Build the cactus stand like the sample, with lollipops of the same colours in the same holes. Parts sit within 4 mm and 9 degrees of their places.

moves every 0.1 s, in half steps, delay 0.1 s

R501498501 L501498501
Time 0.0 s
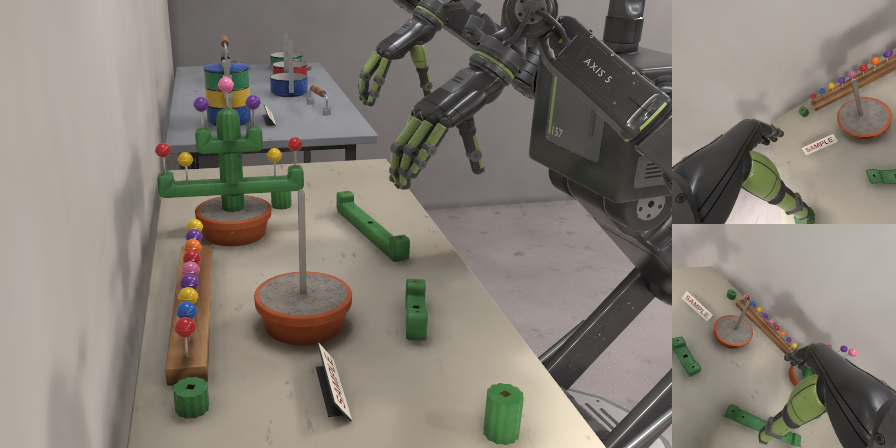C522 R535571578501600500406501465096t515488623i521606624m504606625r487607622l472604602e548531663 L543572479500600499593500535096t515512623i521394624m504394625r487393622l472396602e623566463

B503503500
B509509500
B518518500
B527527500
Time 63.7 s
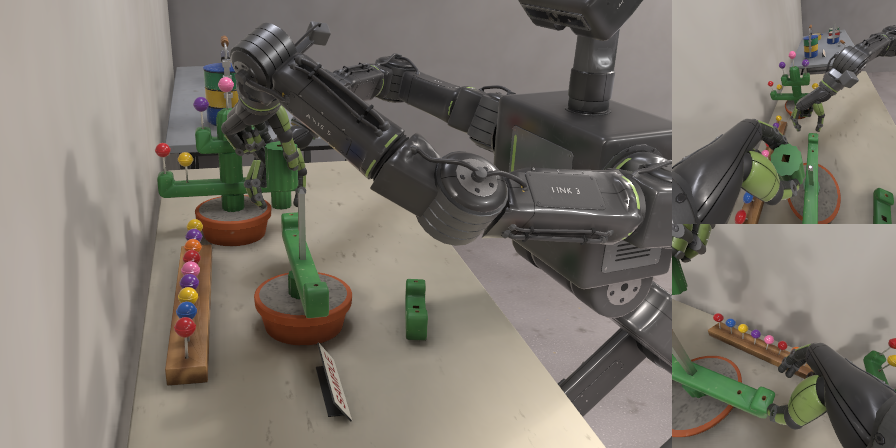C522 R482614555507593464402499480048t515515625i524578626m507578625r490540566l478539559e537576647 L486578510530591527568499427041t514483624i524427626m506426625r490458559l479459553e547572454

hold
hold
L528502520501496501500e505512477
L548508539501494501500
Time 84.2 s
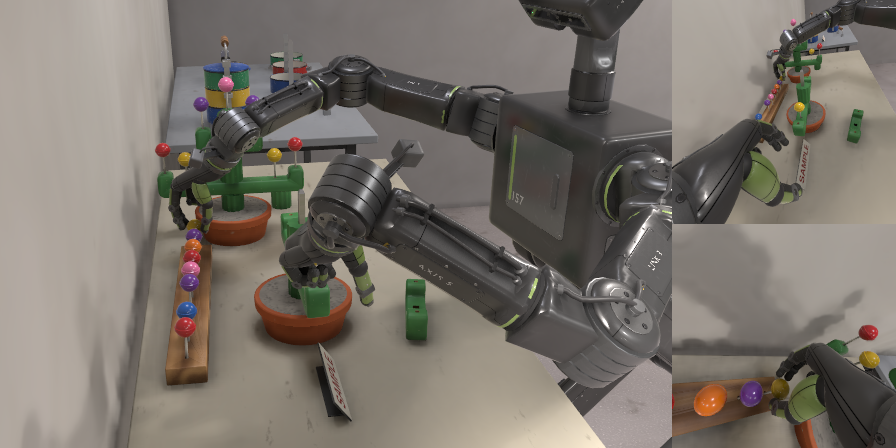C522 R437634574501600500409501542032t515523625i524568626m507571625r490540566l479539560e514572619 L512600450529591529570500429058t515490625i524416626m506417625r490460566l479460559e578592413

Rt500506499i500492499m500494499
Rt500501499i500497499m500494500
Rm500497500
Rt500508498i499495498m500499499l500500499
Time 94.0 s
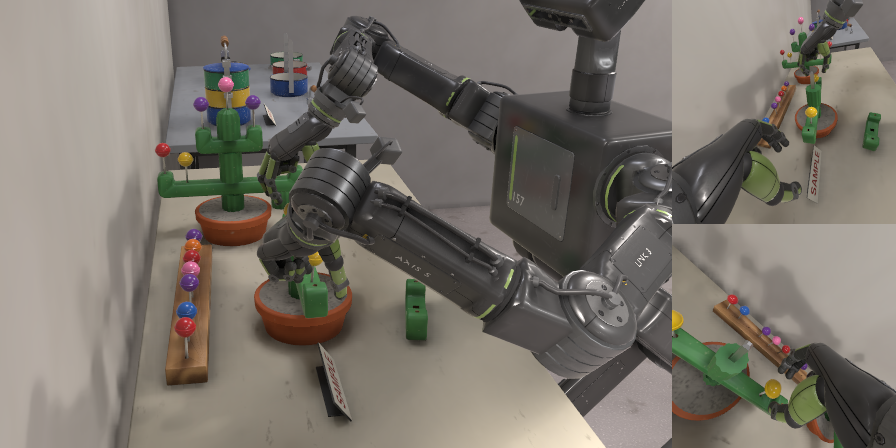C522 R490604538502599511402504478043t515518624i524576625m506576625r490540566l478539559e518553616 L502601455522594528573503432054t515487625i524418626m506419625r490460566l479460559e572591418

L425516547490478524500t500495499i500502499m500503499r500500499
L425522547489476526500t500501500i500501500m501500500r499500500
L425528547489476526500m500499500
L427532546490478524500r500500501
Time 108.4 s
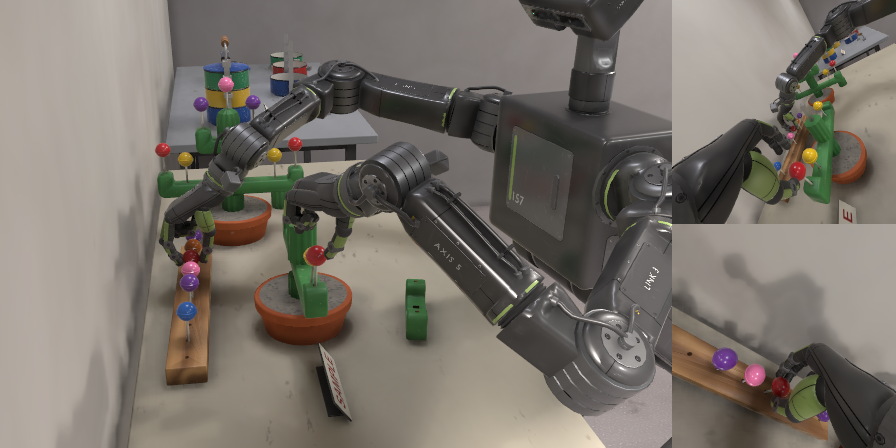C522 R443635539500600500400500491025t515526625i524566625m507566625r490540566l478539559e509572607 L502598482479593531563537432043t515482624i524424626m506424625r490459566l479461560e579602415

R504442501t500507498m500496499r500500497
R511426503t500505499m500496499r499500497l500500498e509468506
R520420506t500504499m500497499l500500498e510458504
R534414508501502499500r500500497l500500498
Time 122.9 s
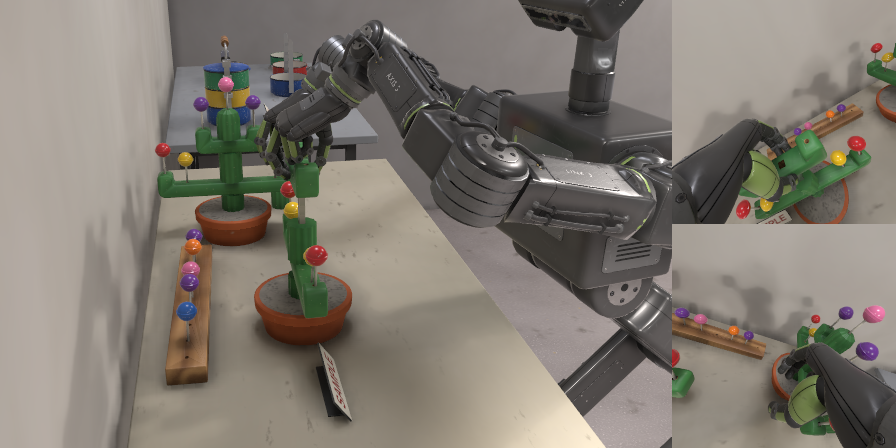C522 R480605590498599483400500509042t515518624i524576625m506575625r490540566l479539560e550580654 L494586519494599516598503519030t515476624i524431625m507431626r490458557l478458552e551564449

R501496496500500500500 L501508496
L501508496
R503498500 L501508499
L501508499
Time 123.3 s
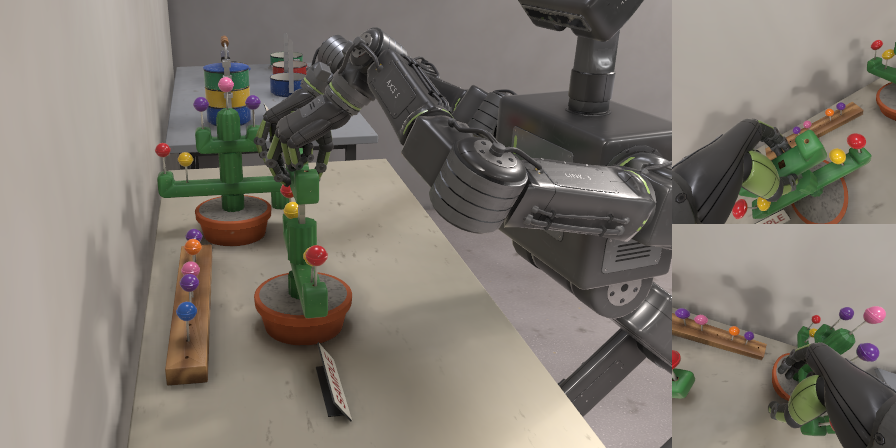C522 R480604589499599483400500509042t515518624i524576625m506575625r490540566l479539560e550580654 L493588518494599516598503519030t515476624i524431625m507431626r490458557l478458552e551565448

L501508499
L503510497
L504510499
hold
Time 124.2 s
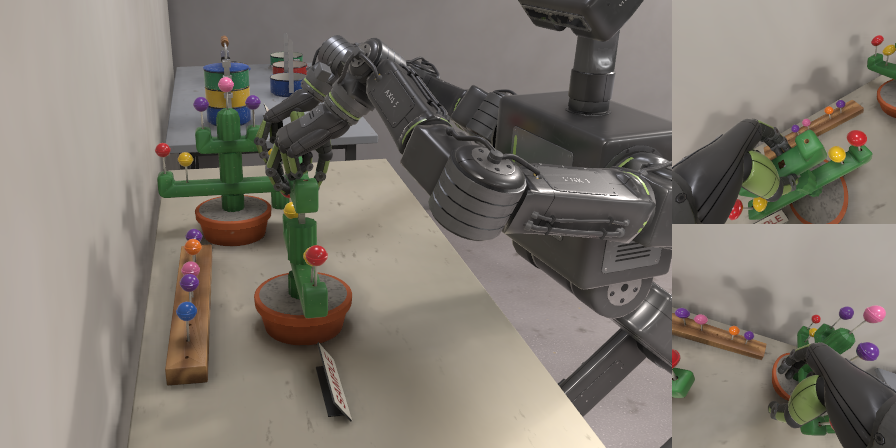C522 R480605589499598483400500509042t515518624i524576625m506575625r490540566l479539560e550580654 L493591518494599516598503519030t515476624i524431625m507431626r490458557l478458552e550567448

L499542501
L496538501
L499524501
L500510500
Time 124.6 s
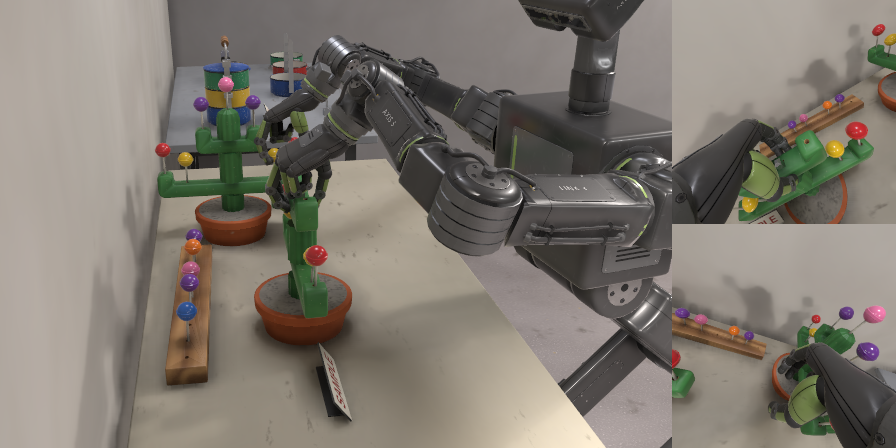C522 R480605589499599483400500509042t515518624i524576625m506575625r490540566l479539560e550580654 L493600519494599516598503518030t515477624i523431625m507432625r490458557l478458552e550572447

L500502500
hold
hold
L503498497500508500500
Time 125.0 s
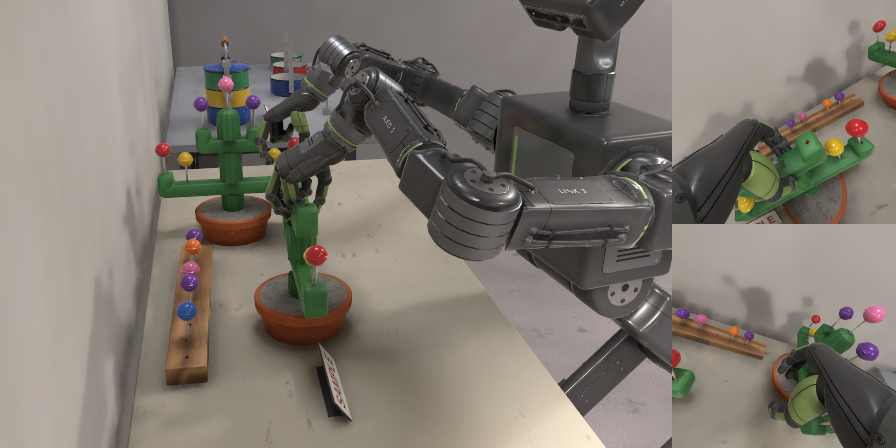C522 R480604589498598483400500509042t515518624i524576625m506575625r490540566l479539560e550580654 L493602519494599516598503519030t514477624i523432625m507432625r490458557l478458552e549573447

L503498497500512500500
L503498497500510500500e503498494
Le501494499
hold
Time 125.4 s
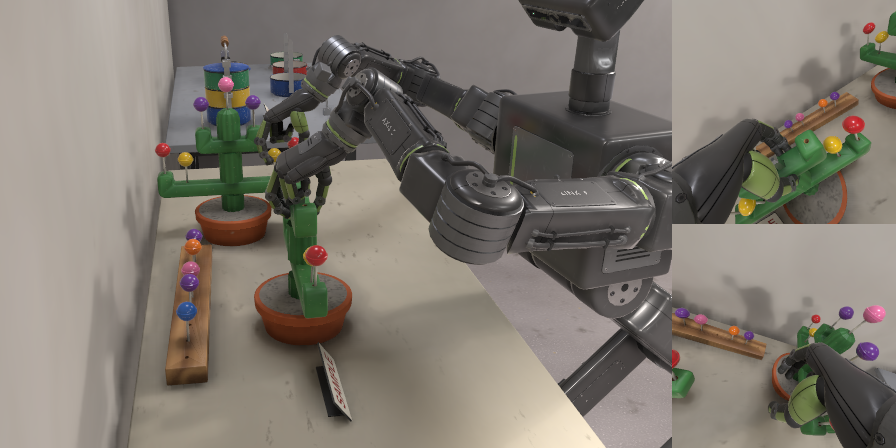C522 R480605589499598483400500509042t515518624i524576625m506575625r490540566l479539560e550580654 L493602518496599516599502513030t515477624i523431625m507432625r490458557l478458552e550574445

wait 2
Lt500496500i500501500m500502500
L503496497t500499500i500500501m500501500
L503490497t500502500i500498500m500498500
L503482497t500504500i500496500m500496500
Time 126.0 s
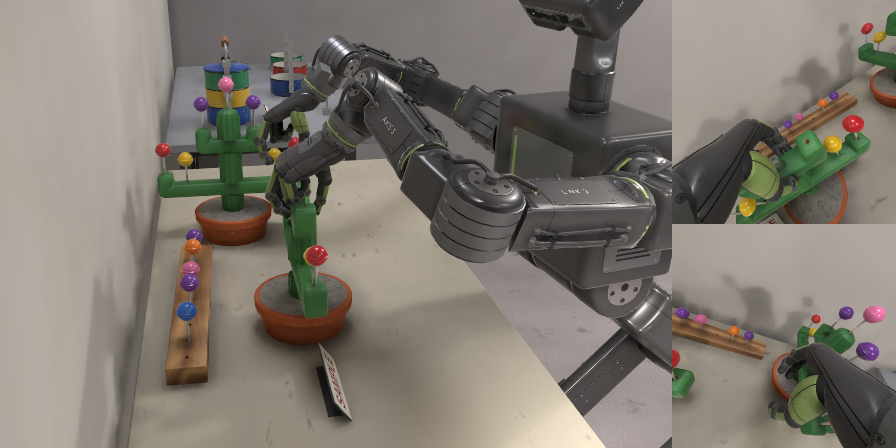C522 R480605589499598483400500509042t515518624i524576625m506575625r490540566l479539560e550580654 L493602518496599516599502512031t515478625i524431626m507432626r490458557l478458552e550573445

L506466494t500509499i500491499m500489499r500500502l500500502
L507452493t500508500m500491500l500501504
L507446490t500504500r500502506
L504448490r500501504l501502504
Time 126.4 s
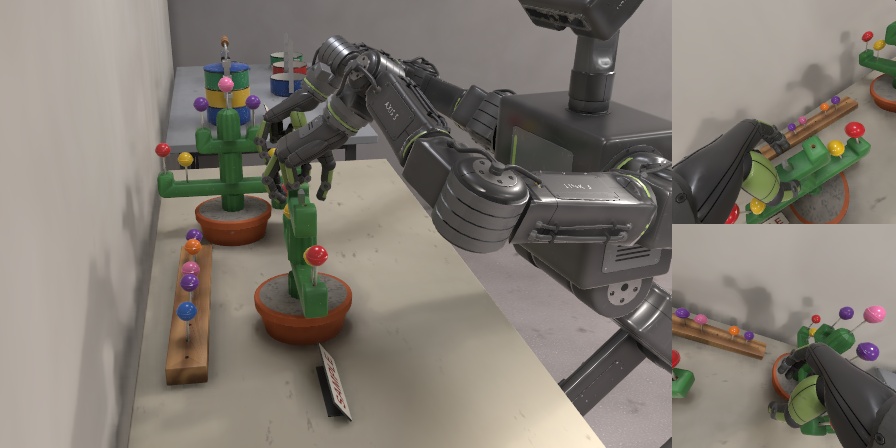C522 R480605589499598483400500509042t515518624i524576625m506575625r490540566l479539560e550580654 L494594517496599516599503512049t515486624i524422625m507422625r490458559l478459555e551570445

L504468493r500500504
Lt500499500r500500502l501501503
Lr500500502
Lr500500502
R503492500t500494500i500505500m500506500 L504498496r500500502l500500501
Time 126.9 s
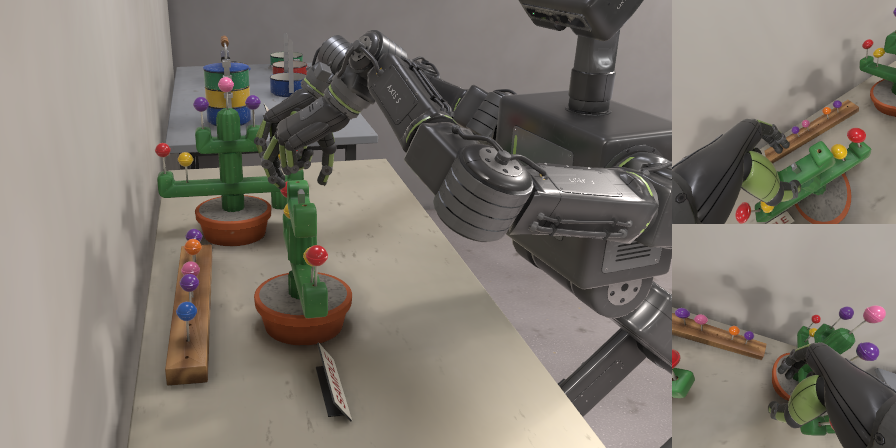C522 R480605589499598483400500509042t515518624i524576625m506575625r490540566l479539560e550580654 L494588516496599516599502512049t515485624i524421625m507421626r490459564l479461559e551566445

R503464500t500486500i500514500m500514500 L511492474
R503432503 L518486450r500501501
R504410507499504501500 L525488432e532502445
R504400516497506500500 L531492423e538502442
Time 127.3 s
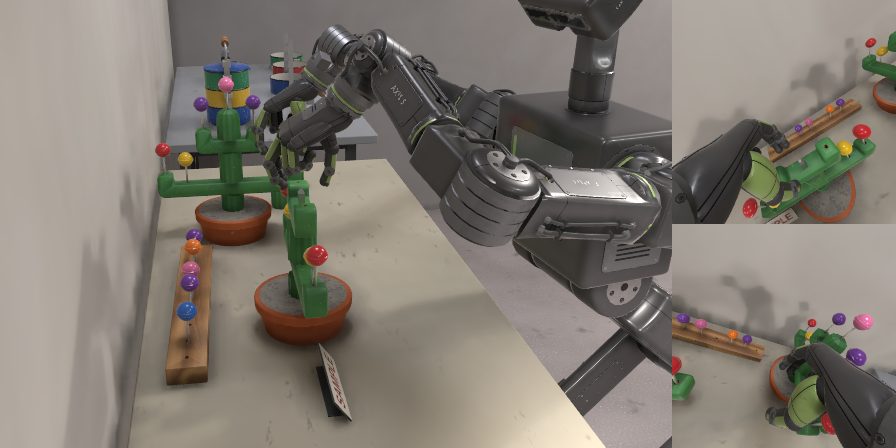C522 R480600590498598483400500509059t515510625i524584626m506584626r490540566l479539560e548578654 L495587513496599516599502512049t515485624i524421625m507421626r490459566l479461560e554567441

R503398528496508501500 L532496422e542508440
R500402540496510501500 L529504425
R499410552496514501500e499476496 L524508436
R500418562494516503500e504478499 L518508453
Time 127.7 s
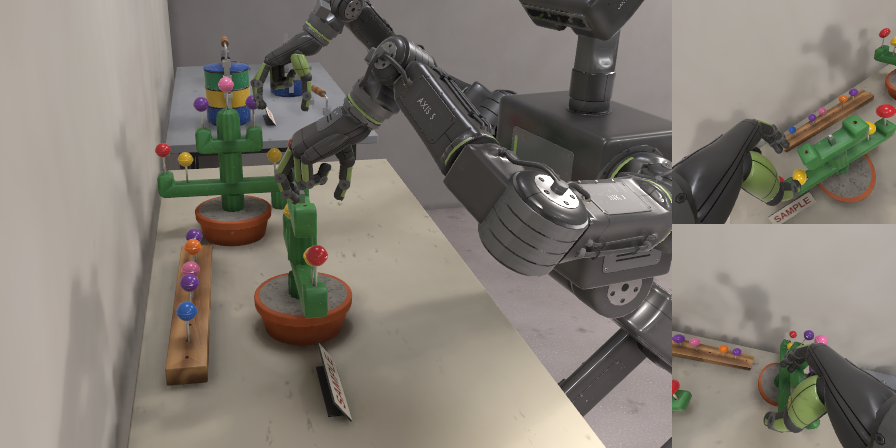C522 R480576596496598480401499515070t515504624i524589626m506589625r490540566l479539560e546572651 L502587494495599516599503512049t515485624i524421625m507421626r490460566l479461560e563569427

R501430576493518504500 L511506474
R499446586493520504500 L506500491
R498470596492522503500
R498490599492522503500
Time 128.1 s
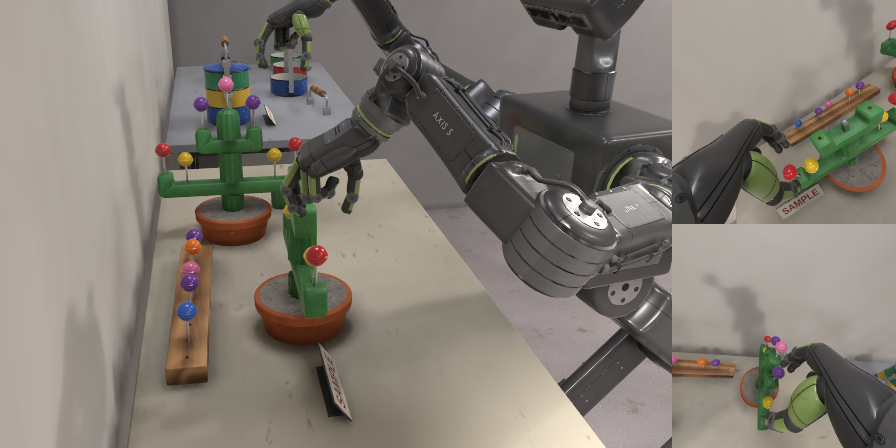C522 R479562609492597476404498526070t515504624i524589626m506589625r490540566l479539560e547570652 L504588488495599516599503512049t515485624i524421625m507421626r490460566l479461560e567571423

R498514596493522504500
R498534593493520504500
R498550585493518504500
R498564576493518504500
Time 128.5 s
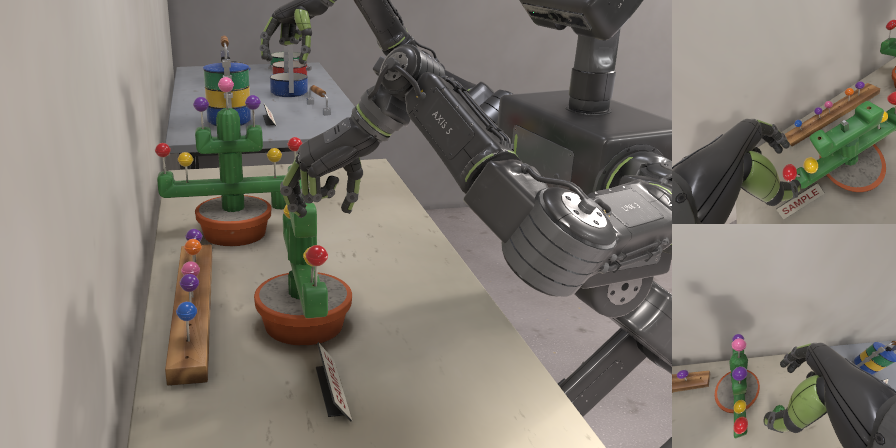C522 R478563634484594471410498543070t515504624i524589626m506589625r490540566l479539560e552578655 L504588488496599516599502512049t515485624i524421625m507421626r490460566l479461560e567571423

R498576565494516503500e538562512
R499582555494514503500e537566508
R499588547494514503500
R499590538496512501500
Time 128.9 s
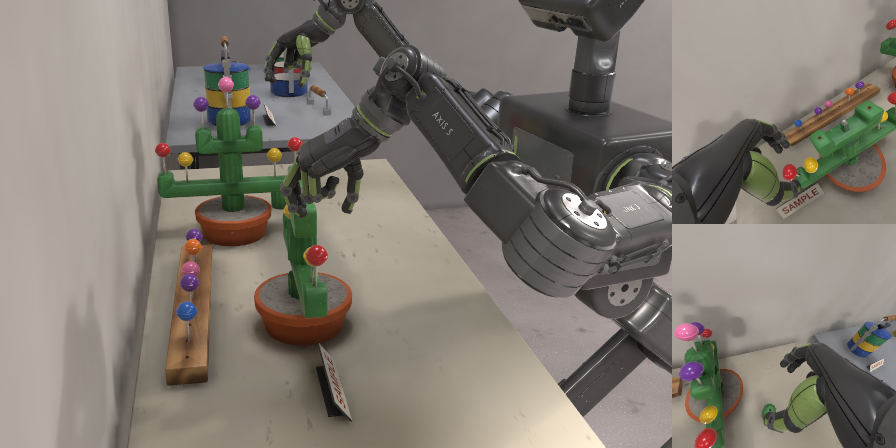C522 R477580649479592468416499554070t515504624i524589626m506589625r490540566l479539560e560591658 L504588488496599516599502512049t515485624i524421625m507421626r490460566l479461560e567571423

R500596534497510500500
R500596528499508501500e542552497
R500600520497506503500e542552494
R500598514497506503500e541546493
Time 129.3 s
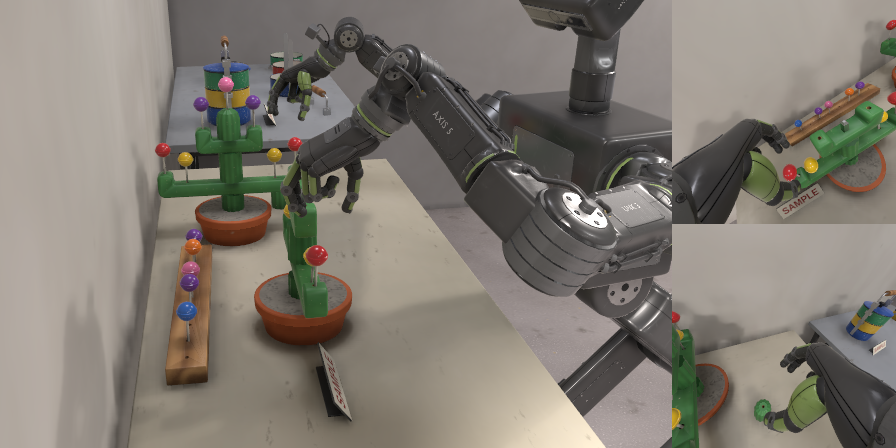C522 R477601657476592468420500561070t515504624i524589626m506589625r490540566l479539560e570603658 L504588488496599516599502512049t515485624i524421625m507421626r490460566l479461560e567571423

R500600511e537540491
R500596508499504501500e532536490
R500584503e528528491
R500564500e518520493
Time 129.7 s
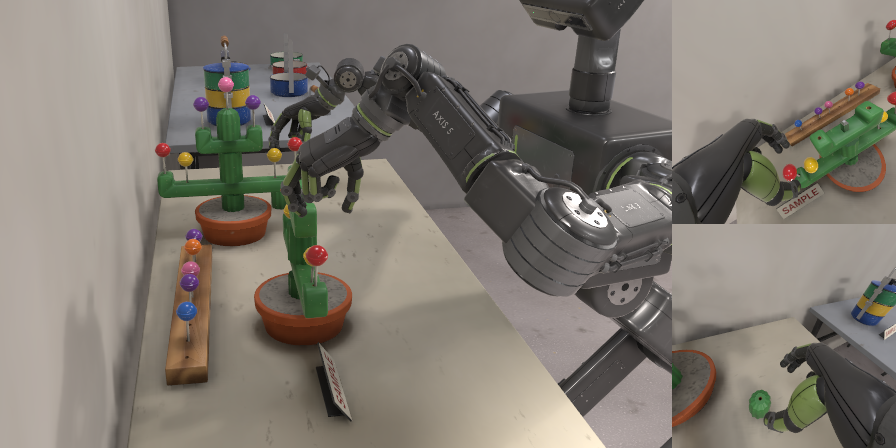C522 R476623660473591467422500563070t515504624i524589626m506589625r490540566l479539560e578612656 L504588488496599516599502512049t515485624i524421625m507421626r490460566l479461560e567571423

R501532499
hold
hold
hold
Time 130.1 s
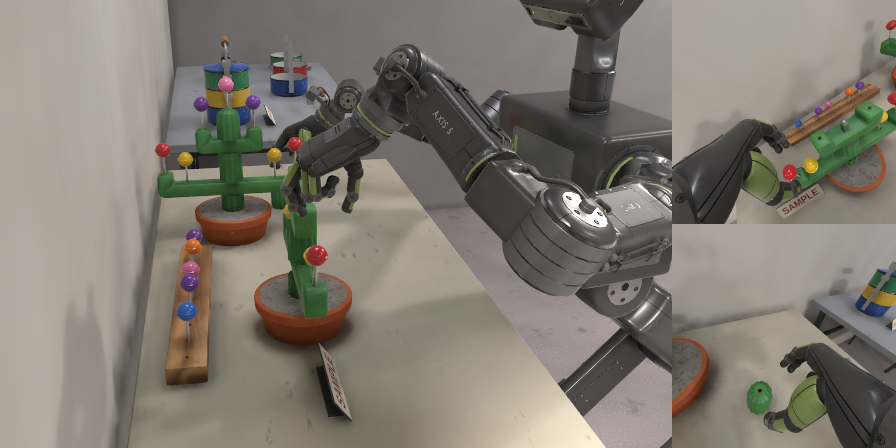C522 R476632660473590467423500563070t515504624i524589626m506589625r490540566l479539560e581615655 L504588488496599516599502512049t515485624i524421625m507421626r490460566l479461560e567571423

hold
R501498499
L500500497
hold
L500498497
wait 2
R496520482t500505500i500496500m500495500
R488544466501500499500
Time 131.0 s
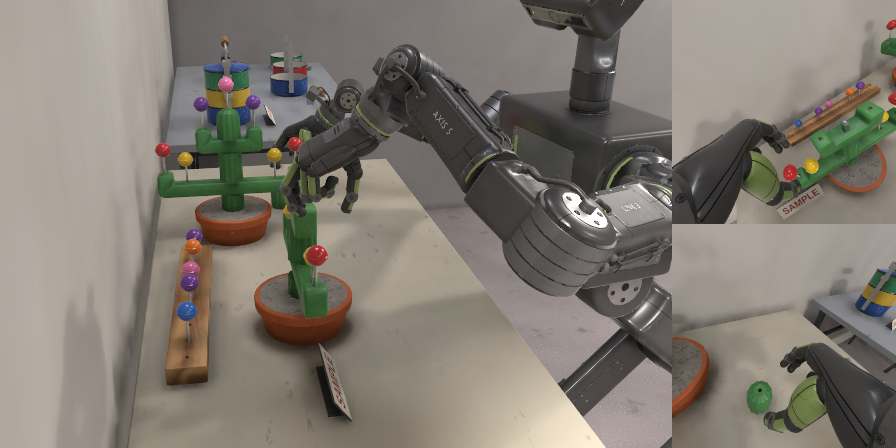C522 R476633660473591467423500563070t515504624i524589626m506589625r490540566l479539560e581615655 L504588488496599516599502512049t515485624i524421625m507421626r490460566l479461560e567571423

R487552468t500505500i500495500m500495500
R487544476t500504500i500495500m500495500e496510496
R490532485t500504500i500495500m500495500e494512494
R494520492t500504500i500495500m500495500
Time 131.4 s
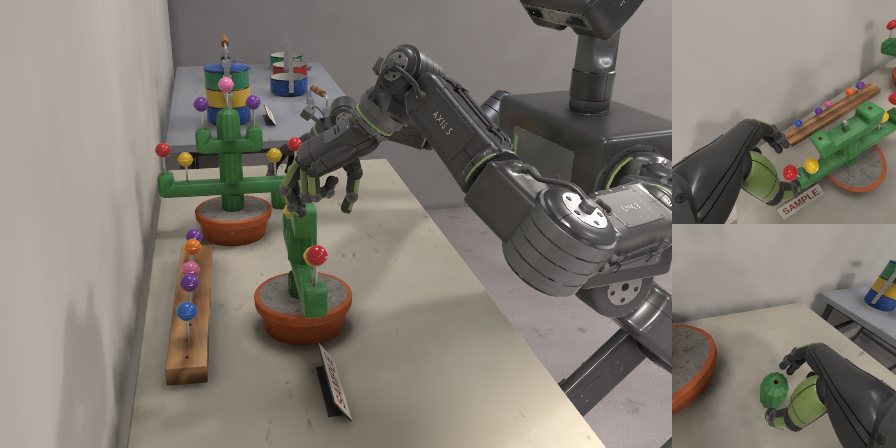C522 R474643654474591468423500563059t515510624i524584625m506583626r490540566l479539560e581616655 L504588488496599516599502512049t515485624i524421625m507421626r490460566l479461560e567571423

R499508496t500504500i500495500m500495500
Rt500504500i500495500m500495500
Rt500504500i500495500m500495500
Rt500504500i500495500m500495500
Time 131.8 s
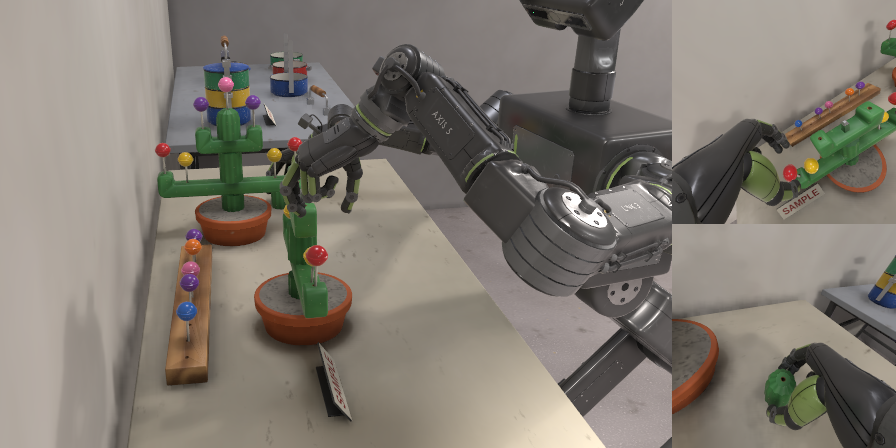C522 R473646653474591468423500563048t515514624i524578626m506577626r490540566l479539560e581617655 L504588488496599516599502512049t515485624i524421625m507421626r490460566l479461560e567571423

Rt500504500i500495500m500495500
Rt500499500i500495500m501500500
Rt500504499i500498499m500498499
Rt500510498i500497499m500496498r500501498l500500498
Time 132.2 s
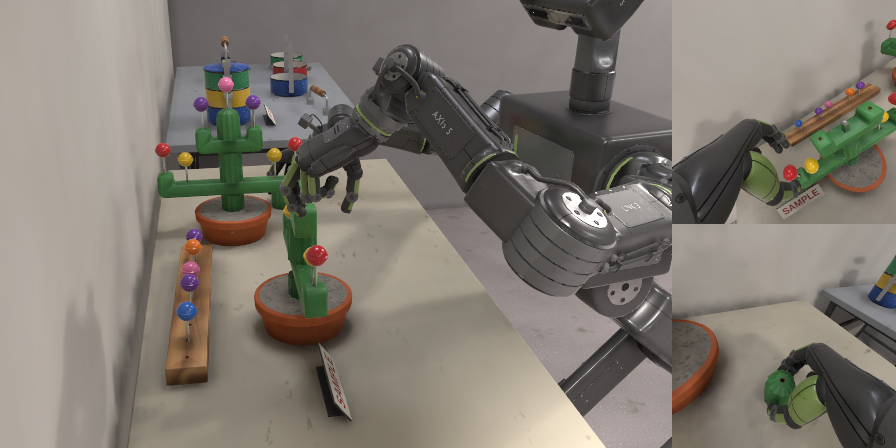C522 R473646653474591468423500563043t515515625i524573626m506573626r490540566l479539560e581617655 L504588488496599516599502512049t515485624i524421625m507421626r490460566l479461560e567571423

R501496499t501517498i499495499m500493498r500500497l501500497 L503498503501500501500
R501488499t501513498m500494498 L504496524503504508500
R503474497r500500497l501501497 L507492549503510517500
R511452497t500510499r500500497 L510492566502516524500
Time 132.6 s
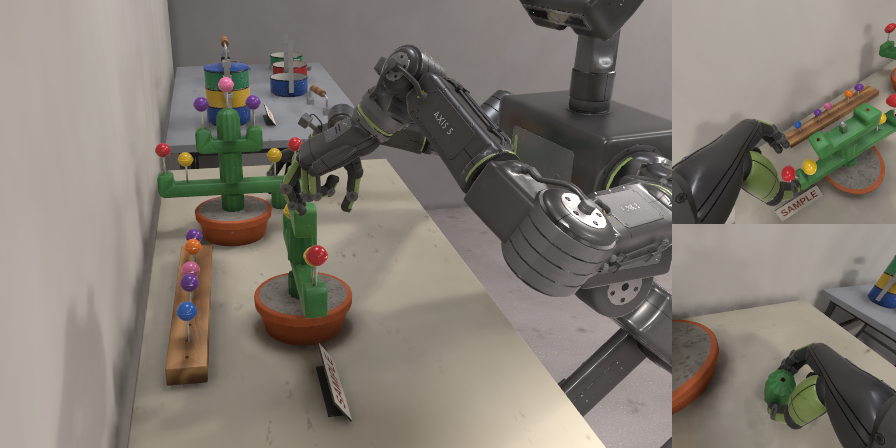C522 R473645653474591468423500563041t515518624i524574625m506573625r490540563l479539557e580616655 L504588490493598517599505511049t515485624i524421625m507421626r490460566l479461560e567571423

R521432496m500494499l501500498e503494503 L512496576503518528500
R530416493497498497500t500510499r500500497l500500498e501492504 L512500579506518531500
R534406488496496496500t501510499i500495499m500495499l500500498e496486507 L510500581506518531500
R537402483494492494500i500496499r500501497l500500498e490482507 L510502581506518531500
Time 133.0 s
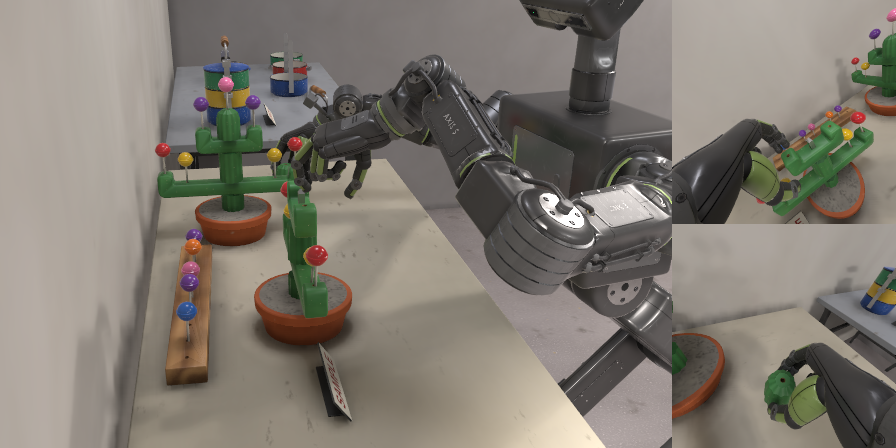C522 R476635653474591467423500564041t515517624i523573625m506573625r490540561l479539555e581615655 L505587505479596520598522501049t515485624i524421625m507421626r490460566l479461560e563573427

R539404477493492493500l500501498e484478507 L510506581506520531500
R539408471491490492500e479476507 L510508581506520531500
R541412464490490490500r499501499e473474507 L510510581506518531500
R542416457487488490500e473472507 L510512581503518531500
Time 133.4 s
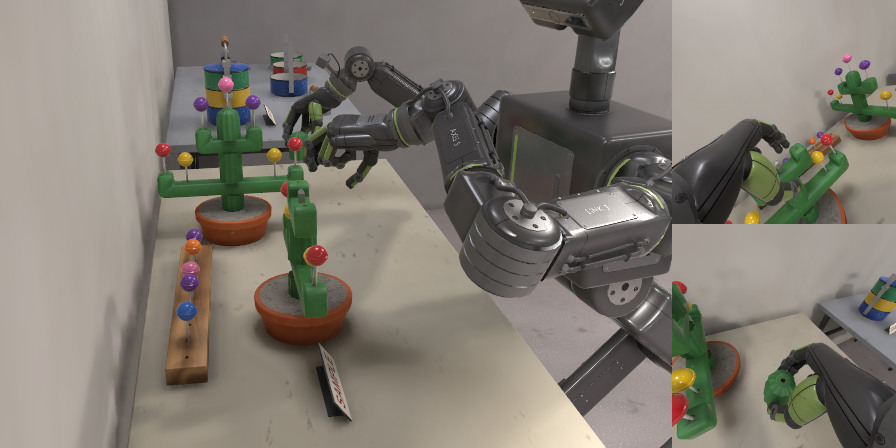C522 R485612648480590461420508559041t515517625i524573625m506573625r491541558l479540552e578610657 L507588526458586529587547487049t515485624i524421625m507421626r490460566l479461560e557578434

R542420452486486489500t500509499r499501499l500501499e469468506 L509516582503518531500
R542426443486484486500e470460507 L508520581506518531500
R541434433484482485500e482450510 L508522578506518531500
R536444423483480483500r500502499e483452509 L508526578506518531500
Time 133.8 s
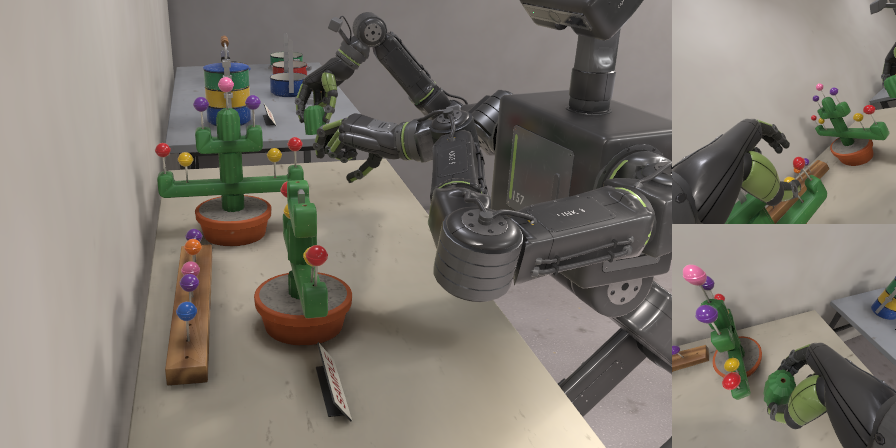C522 R494595637491587451416520550041t515517625i524573625m506573625r490542557l478541551e572603658 L508591544444574538572566477049t515485624i524421625m507421626r490460566l479461560e550586444

R533454418480480483500 L508530578506518531500
R526464411480480483500 L506542576506520531500
R519474404480480483500 L505552572504518530500e500570548
R508486401480480483500 L505554555503512523500e505560541
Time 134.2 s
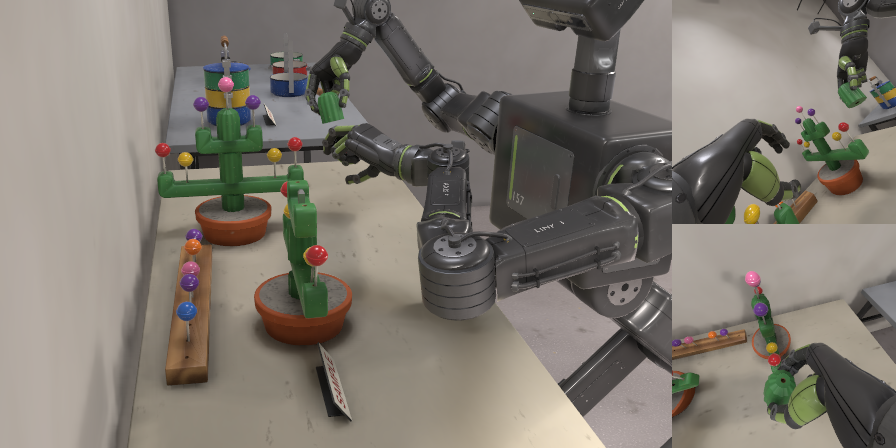C522 R502585620509579439413536534041t515517625i524573625m506573625r490543556l478542551e567595659 L509599563435558550551581471049t515485624i524421625m507421626r490460566l479461560e547600455

R496494401480482483500 L505548538503508514500e512562531
R487500417486488489500 L502528516e510544515
R480504435491492494500
R486502466496496496500t501510499
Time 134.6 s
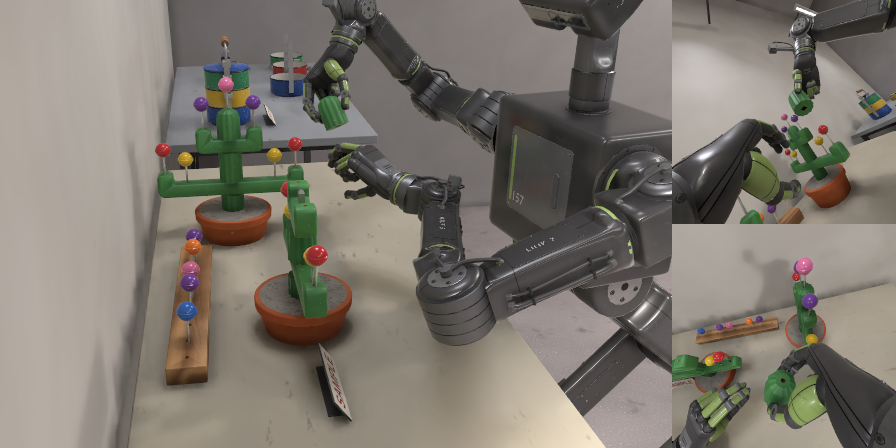C522 R502583599525569432414549517041t515517625i524573625m506573625r490543556l478542551e561588658 L510609572433550555539587469049t515485624i524421625m507421626r490460566l479461560e549612461

R494500489 L501496499
R501498499
hold
hold
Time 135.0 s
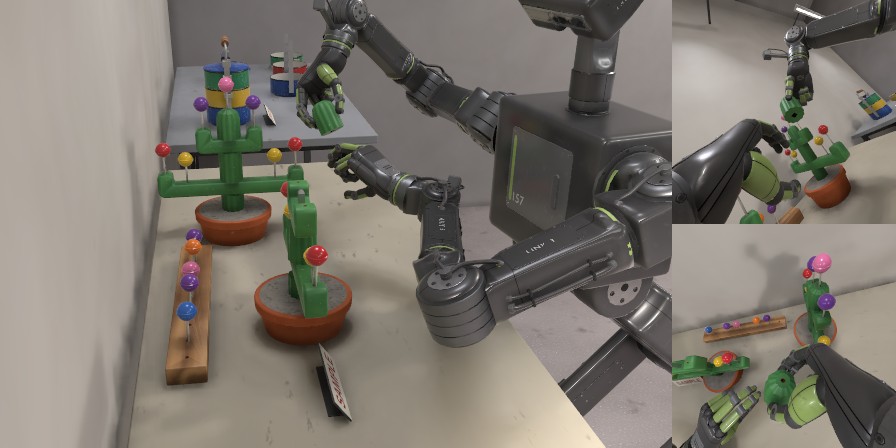C522 R500584595528567431415551515041t515517625i524573625m506573625r490543556l478542551e559586658 L510608572433550555539587469049t515485624i524421625m507421626r490460566l479461560e549612461

hold
R493486468500494506500
R485478438500486508500t500508499m500496499
R485476427503476511500i499497500r500500501l500500501
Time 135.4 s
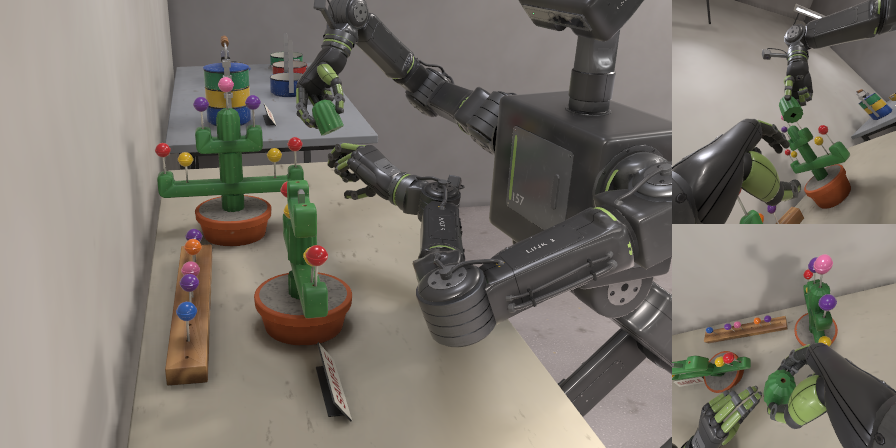C522 R500584594528567431415550515041t515517625i524573625m506573625r490543556l478542551e557585658 L510608572433550555539587469049t515485624i524421625m507421626r490460566l479461560e549612461

R484478428502470516500t500507499r500499501
R485482432500468517500m500497499
R488486438500468517500r500499501
R488486441500468517500l501499501
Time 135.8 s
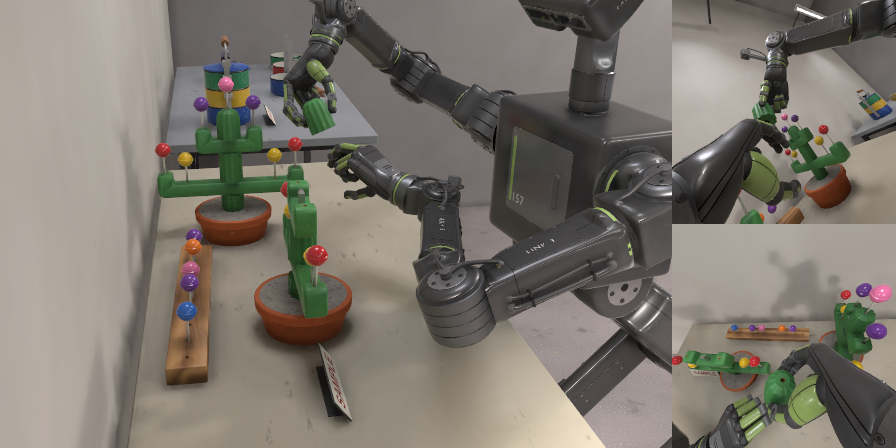C522 R496579577535571439409540495042t515517625i523574626m506573625r490542557l478542552e548577653 L510608572433550555539587469049t515485624i524421625m507421626r490460566l479461560e549612461

R488488444500468517500r500500501
R490490445502468518500e473472479
R491490446502468518500
R491492446500468517500
